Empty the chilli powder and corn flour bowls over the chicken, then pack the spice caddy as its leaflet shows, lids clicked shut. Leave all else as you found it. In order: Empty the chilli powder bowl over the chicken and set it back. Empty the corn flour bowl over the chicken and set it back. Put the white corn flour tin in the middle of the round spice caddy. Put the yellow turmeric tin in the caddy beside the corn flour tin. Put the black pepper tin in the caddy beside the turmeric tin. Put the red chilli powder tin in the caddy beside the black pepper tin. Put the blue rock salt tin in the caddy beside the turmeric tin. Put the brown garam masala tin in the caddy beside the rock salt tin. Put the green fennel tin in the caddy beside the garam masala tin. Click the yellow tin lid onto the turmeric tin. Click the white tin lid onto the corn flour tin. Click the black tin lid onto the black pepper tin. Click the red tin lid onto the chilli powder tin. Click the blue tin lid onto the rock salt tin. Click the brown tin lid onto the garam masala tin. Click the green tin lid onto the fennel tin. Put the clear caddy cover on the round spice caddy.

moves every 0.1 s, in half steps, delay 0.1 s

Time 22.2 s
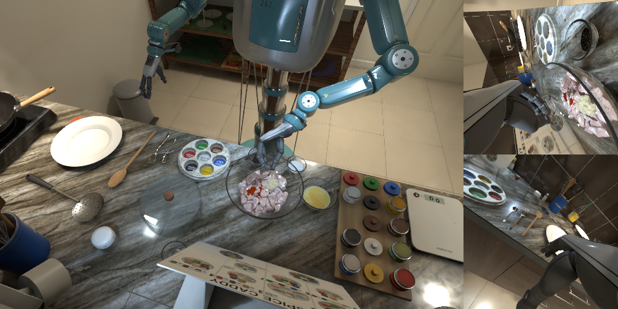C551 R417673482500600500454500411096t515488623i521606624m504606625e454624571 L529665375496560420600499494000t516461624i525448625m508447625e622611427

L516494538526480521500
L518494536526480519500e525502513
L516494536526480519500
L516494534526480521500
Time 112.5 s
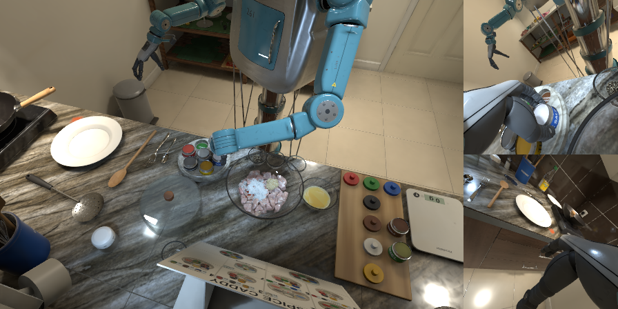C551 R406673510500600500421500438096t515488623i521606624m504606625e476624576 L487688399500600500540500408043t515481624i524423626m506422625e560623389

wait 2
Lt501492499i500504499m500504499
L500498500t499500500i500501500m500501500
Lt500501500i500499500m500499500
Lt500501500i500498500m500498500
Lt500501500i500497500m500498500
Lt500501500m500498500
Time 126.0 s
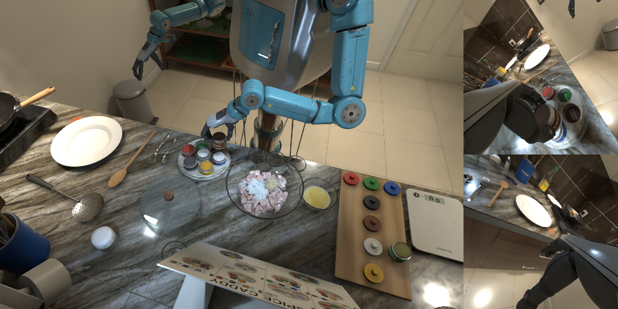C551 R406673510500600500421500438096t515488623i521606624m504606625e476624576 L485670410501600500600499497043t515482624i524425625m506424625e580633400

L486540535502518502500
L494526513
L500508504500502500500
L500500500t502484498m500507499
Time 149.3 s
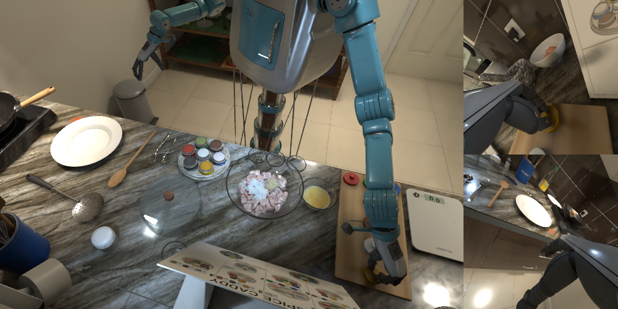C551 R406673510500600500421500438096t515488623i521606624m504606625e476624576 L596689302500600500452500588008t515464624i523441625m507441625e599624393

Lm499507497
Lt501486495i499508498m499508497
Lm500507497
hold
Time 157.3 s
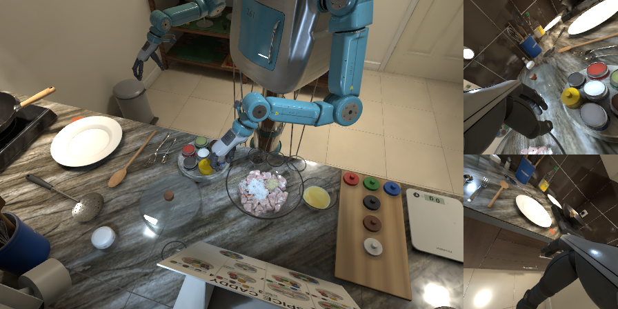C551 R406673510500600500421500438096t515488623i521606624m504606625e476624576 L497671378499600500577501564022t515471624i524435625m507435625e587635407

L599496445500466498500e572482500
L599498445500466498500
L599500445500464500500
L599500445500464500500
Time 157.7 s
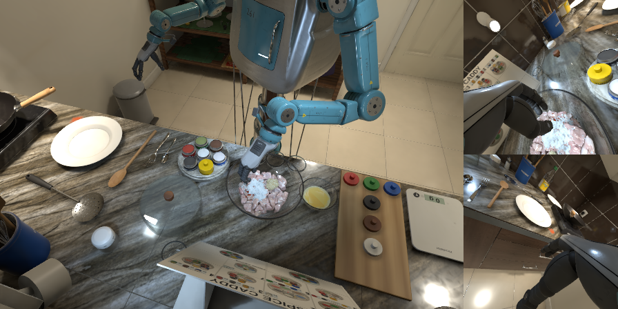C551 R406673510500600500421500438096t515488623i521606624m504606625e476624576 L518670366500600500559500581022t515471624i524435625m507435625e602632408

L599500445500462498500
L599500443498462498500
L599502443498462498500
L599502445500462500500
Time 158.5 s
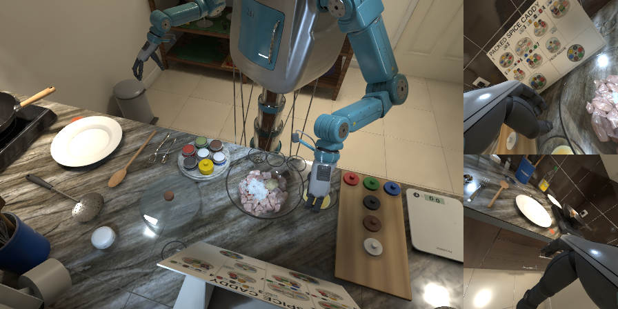C551 R406673510500600500421500438096t515488623i521606624m504606625e476624576 L560670343499600501507499600022t515471624i524435625m507435625e618626415

L599504445498466498500e514490502
L599506445500466498500e508494499
L599508445500466500500e505494495
L597512445498466500500e501494490
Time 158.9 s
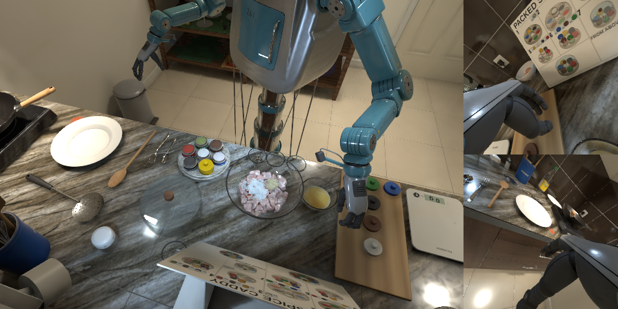C551 R406673510500600500421500438096t515488623i521606624m504606625e476624576 L582672331499600501482499598022t515471624i524435625m507435625e620624415

L597518447498468498500
L590524450498472498500
L567532464500480498500
L539534476500488500500
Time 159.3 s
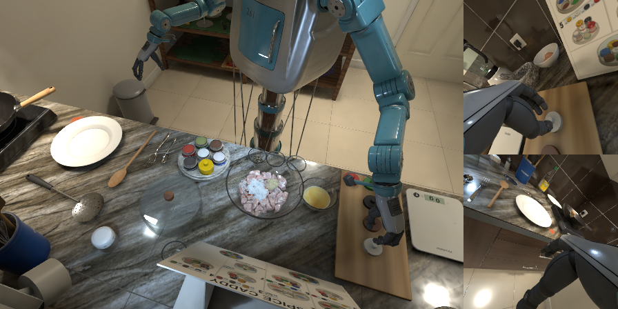C551 R406673510500600500421500438096t515488623i521606624m504606625e476624576 L600677321500600501463499593022t515472624i524435625m507435625e619623412

L515524490498494498500
hold
hold
L500500500500500500500
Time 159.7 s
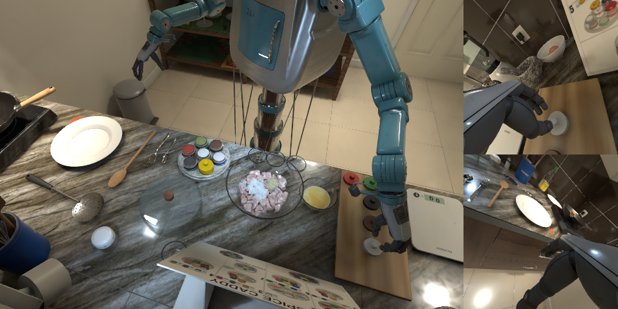C551 R406673510500600500421500438096t515488623i521606624m504606625e476624576 L602680320500600500460500592022t515472624i524435625m507435625e618624411

hold
hold
hold
L498518500
L498538500
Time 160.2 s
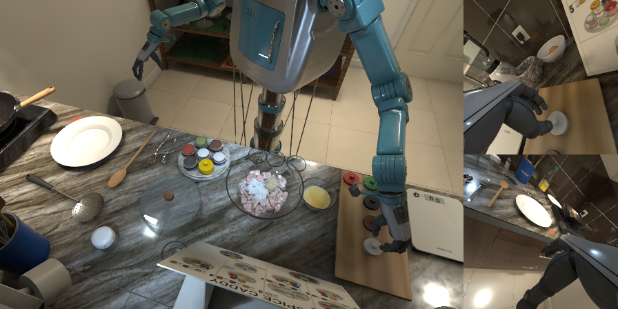C551 R406673510500600500421500438096t515488623i521606624m504606625e476624576 L602681320500600500460500592022t515472624i524435625m507435625e617624411

L500546500
L500540500
L500524500
hold
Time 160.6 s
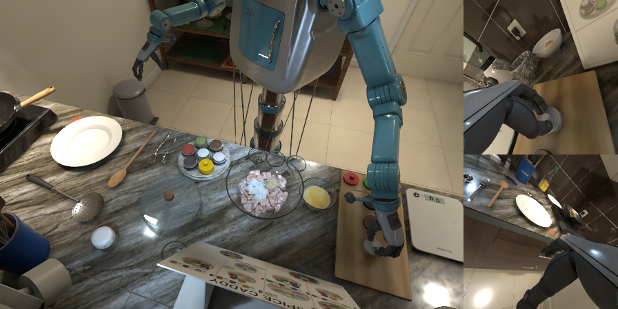C551 R406673510500600500421500438096t515488623i521606624m504606625e476624576 L602689320500600500460500592022t515472624i524435625m507435625e614626411

hold
L500502502t500498500i500502500m500502500
Lt500496500i500504500m500504500
L500500500i500504500m500504500
Lt500496500i500505500m500504500
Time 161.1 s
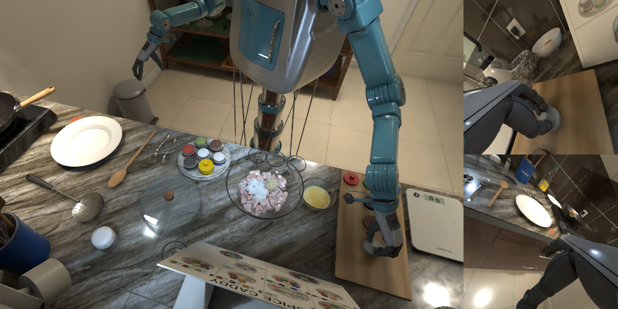C551 R406673510500600500421500438096t515488623i521606624m504606625e476624576 L602689320500600500460500592017t516469624i524437625m507437625e614626411

Lt500497500i500505500m500504500
Lt500497500i500505500m500504500
Lt499497500i500505500m500505500
Lt499501500i500505500m500499500
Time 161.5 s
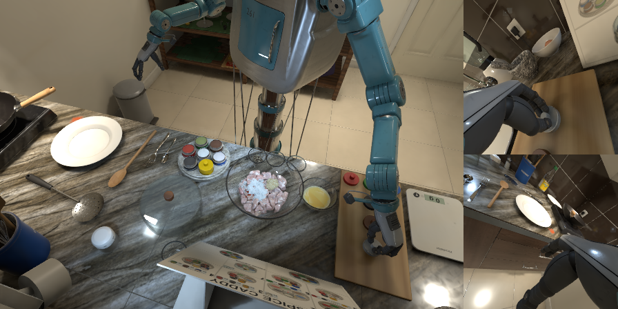C551 R406673510500600500421500438096t515488623i521606624m504606625e476624576 L602689320500600500460500592010t516467624i524442625m507441625e614626411

Lt500498499i499501499m500501499
Lt501491497i499503498m499504498
Lt502485495i498504497m499507497
Lt501488497i499504499m500505498
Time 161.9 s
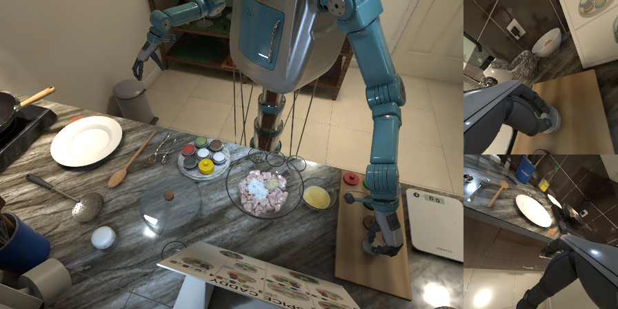C551 R406673510500600500421500438096t515488623i521606624m504606625e476624576 L602689320500600500460500592008t515466624i524444625m506442625e614626411

Lt501490497i499504499m500505498
hold
Li499505498
hold
hold
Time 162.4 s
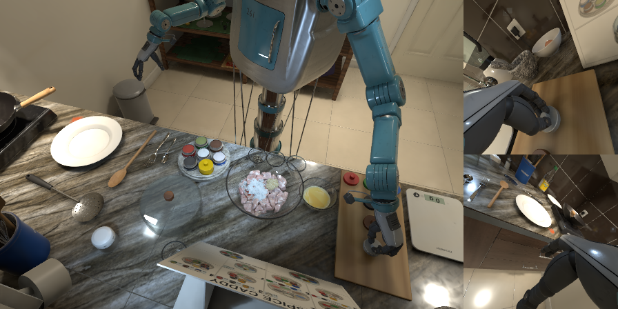C551 R406673510500600500421500438096t515488623i521606624m504606625e476624576 L602689320500600500460500592007t516465624i524444625m506442625e614626411

L500490500
L498474502
L483452504500508500500
L467438508500516500500e528482501
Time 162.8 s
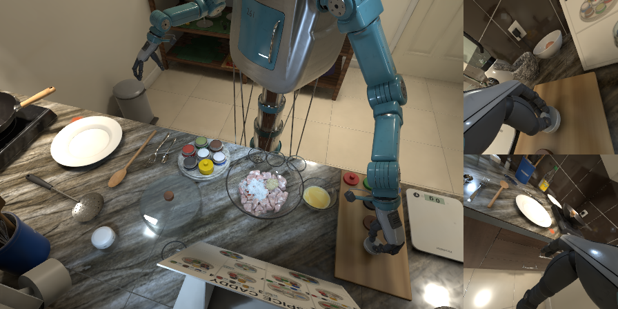C551 R406673510500600500421500438096t515488623i521606624m504606625e476624576 L600684320500600500462500593007t516465624i524444625m506442625e616625411

L442436515500522500500
L419446525500526500500t500489497m500506498
L406458531502530500500t501488496i498506498m500507497
L401470535502530500500t501486496i498507498
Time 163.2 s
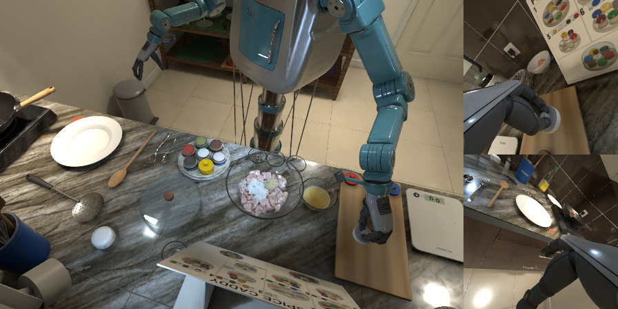C551 R406673510500600500421500438096t515488623i521606624m504606625e476624576 L585672325501600500480500598007t515465624i524444625m507442625e619623411

L399478536500532502500
L399484540500532502500t501486495e491502489
L400488545502532500500t501489496i499506498
L400490547502534500500t501487496
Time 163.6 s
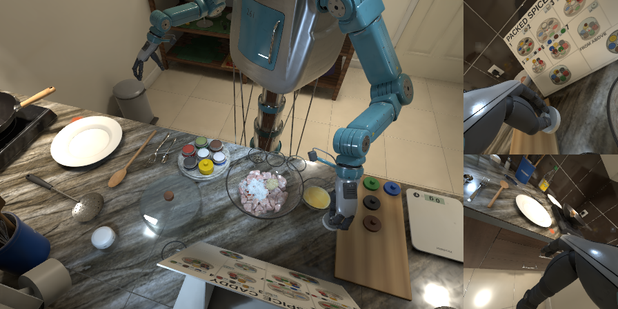C551 R406673510500600500421500438096t515488623i521606624m504606625e476624576 L564668333501600500503500600007t515465624i524444625m507442625e617624409

L402492549502534502500t501486495i499507497
L403494551500534502500
L405496553500536502500m499508496
L405498555500536500500
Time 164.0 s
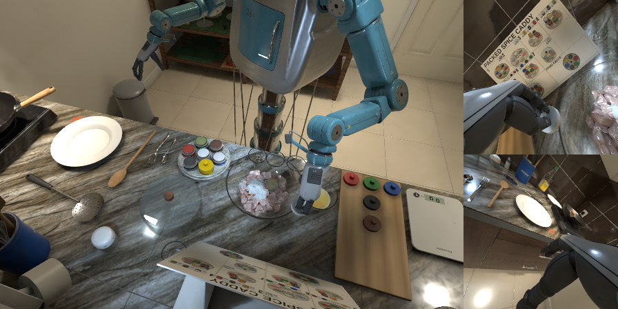C551 R406673510500600500421500438096t515488623i521606624m504606625e476624576 L543667344500600500528500596006t515464624i524445625m507442625e612626407

L407500557502536500500
L408500560502536500500
L410500564502536502500
L410498566500536502500
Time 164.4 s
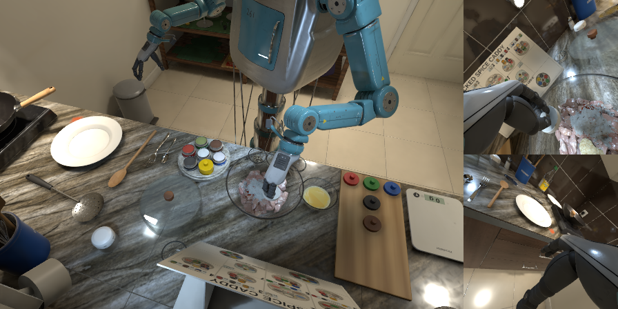C551 R406673510500600500421500438096t515488623i521606624m504606625e476624576 L523667357501600500552500585006t515464624i524445625m506442625e603629404

L411500568500534502500t501489496i498505498m500506497
L415500569500534500500t500491497i499504499m500505498e453510490
L417502571502534500500t500490497m500506498
L417502571502534502500t501488496i499505498m500507497
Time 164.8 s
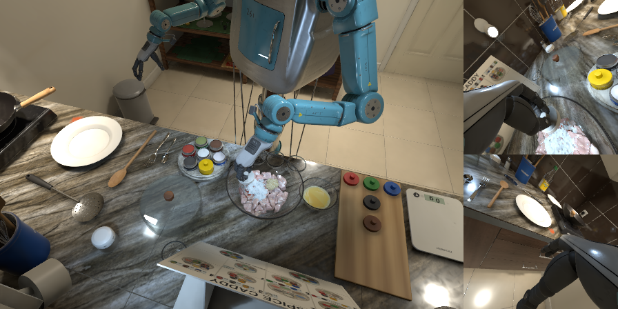C551 R406673510500600500421500438096t515488623i521606624m504606625e476624576 L505667371501600500572500570007t515465624i524444625m506442625e593632402

L417502573502532502500t501486495i498506497
L419502575500532502500
L423506575500530500500
L424508578500530500500
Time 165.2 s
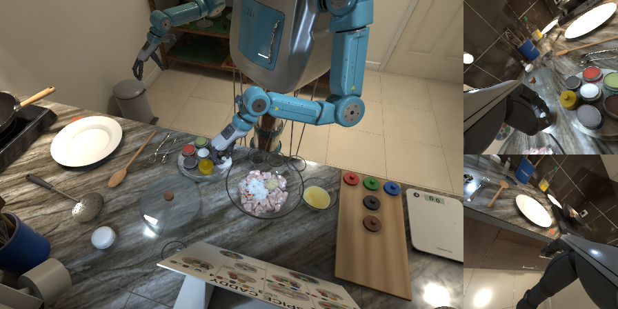C551 R406673510500600500421500438096t515488623i521606624m504606625e476624576 L488668387500600500586500551007t515465624i524444625m507442625e580635404

L426514578502528500500
L431518574502526502500
L449524558500520502500
L468526536500514500500
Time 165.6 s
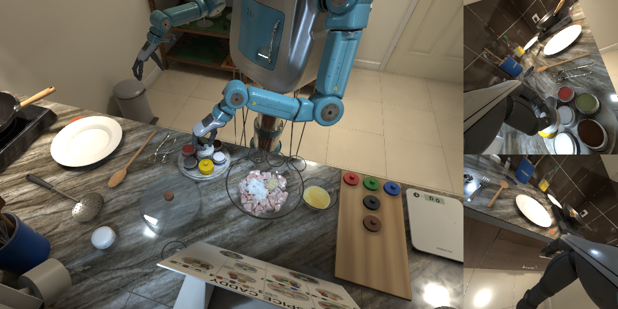C551 R406673510500600500421500438096t515488623i521606624m504606625e476624576 L474672402500600500594500535007t515465624i524444625m507442625e568637408

L484518516
L495506505
hold
hold
hold
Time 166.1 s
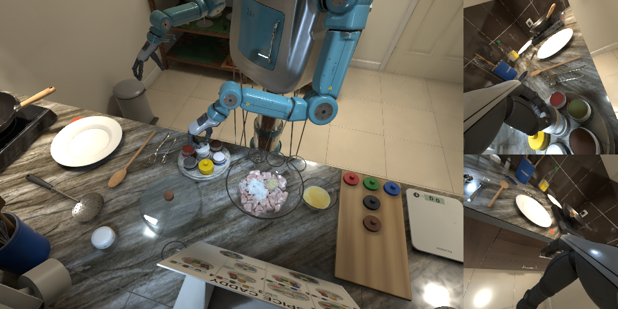C551 R406673510500600500421500438096t515488623i521606624m504606625e476624576 L472674404500600500595500532007t515465624i524444625m507442625e566637409

L502516500
L504530500
L504532500
L500526500t501487496i499506498m499508496
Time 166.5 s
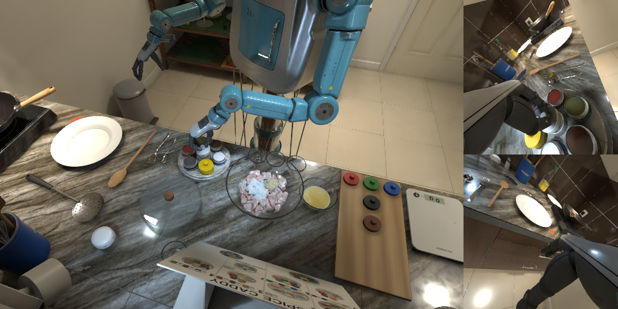C551 R406673510500600500421500438096t515488623i521606624m504606625e476624576 L472679404500600500595499532007t515465624i524444625m507442625e567637410

L500524500
L500522500
L500520500
L502524500500500500500
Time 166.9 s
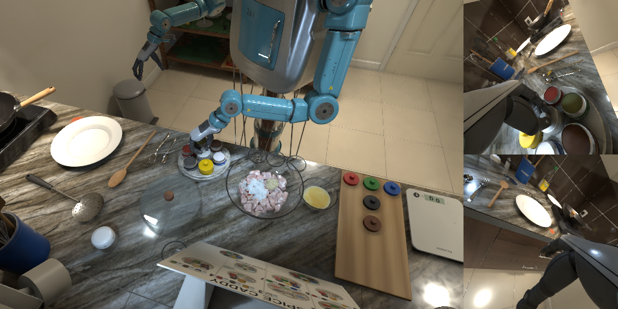C551 R406673510500600500421500438096t515488623i521606624m504606625e476624576 L472682404500600500595500532007t515465624i524445625m506442624e568638411

hold
hold
L502514498
L502504498
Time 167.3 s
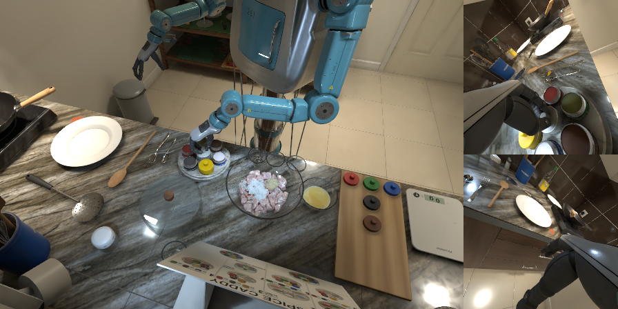C551 R406673510500600500421500438096t515488623i521606624m504606625e476624576 L472682404500600500595500532007t515465624i524445625m506442624e568638411

L502494498
L502486498
L502486500
hold
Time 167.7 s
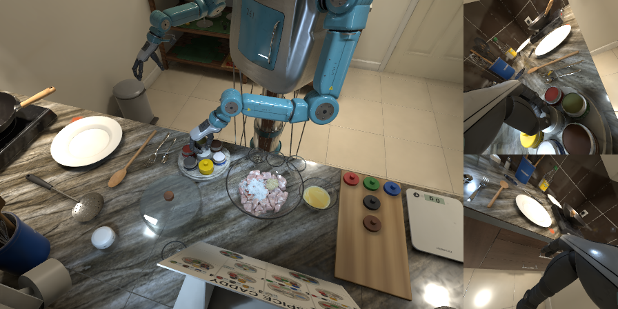C551 R406673510500600500421500438096t515488623i521606624m504606625e476624576 L472680404500600500595500532007t515465624i524445625m506442625e568638410

hold
hold
L500506500
L500510500t501489497i499505499m500505498
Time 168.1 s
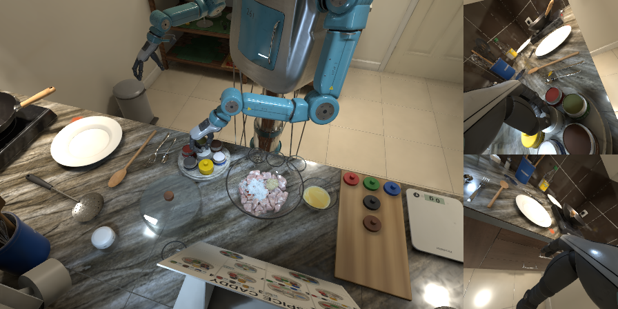C551 R406673510500600500421500438096t515488623i521606624m504606625e476624576 L472680404500600500595500532007t515465624i524445625m506442625e568638410

Lt500496499i500502499m500502499
Lt500501500i500499500m500499500
Lt500501500m500499500
Lt500502500i500498500m500498500
